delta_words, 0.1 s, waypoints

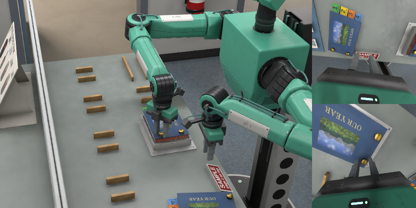R 52 1098 1415, 1 100 -1, 79 -1 -61, 28. L 200 1010 1198, 0 100 0, -20 0 98, 30. Base. Camera 1170, 2 57 82, 100 -3 0

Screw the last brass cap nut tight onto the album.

R right 0 ccw 17 L down 1 tipaway 0 B500501500
